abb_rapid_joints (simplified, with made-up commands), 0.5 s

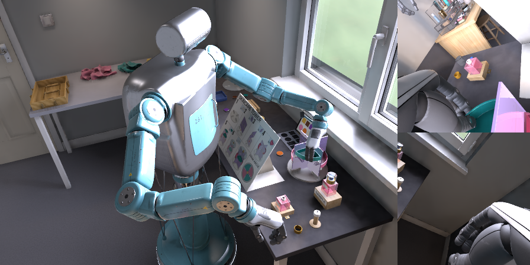R joints 45 60 -23 95 73 -75 -8, 520 -389 1062, 0 0 -100, 90 43 0, 15, tips 15 32 125, 21 62 125, 4 62 125. L joints 50 27 -37 60 80 -82 -76, 525 205 887, -1 -2 -100, -4 100 -2, 0, tips 16 -40 124, 21 -54 125, 5 -53 125. Torso joints 371. Base. Camera 672 -940 1844, -42 69 -58, 88 47 -8
T_ROB_R: MoveAbsJ [44.7,60.2,-23.0,94.6,73.4,-74.6,-8.5], v10, fine, tool0;
T_ROB_R: g_MoveTo 15.2;
T_ROB_R: Set_thumb [15.3,31.8,124.5];
T_ROB_R: Set_index [20.9,61.8,125.1];
T_ROB_R: Set_middle [4.0,62.2,125.3];
T_ROB_L: MoveAbsJ [50.2,26.8,-36.6,60.4,79.7,-81.9,-75.9], v10, fine, tool0;
T_ROB_L: g_MoveTo 0.0;
T_ROB_L: Set_thumb [15.7,-40.3,123.7];
T_ROB_L: Set_index [21.0,-54.0,125.2];
T_ROB_L: Set_middle [4.6,-52.5,125.1];
Set_torso [371.4];
Set_base [0.0,0.0,0.0];

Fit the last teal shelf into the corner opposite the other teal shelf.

T_ROB_R: g_MoveTo 15.4;
T_ROB_R: Set_thumb [15.4,32.3,124.6];
T_ROB_R: Set_index [20.9,62.2,125.1];
T_ROB_R: Set_middle [4.0,61.6,125.3];
T_ROB_L: MoveAbsJ [50.0,26.5,-36.7,59.5,79.5,-81.5,-76.6], v20, fine, tool0;
T_ROB_L: Set_thumb [16.7,-50.3,120.7];
T_ROB_L: Set_index [20.3,-47.5,122.9];
T_ROB_L: Set_middle [4.8,-47.0,122.4];
Set_base [0.0,0.1,0.0];
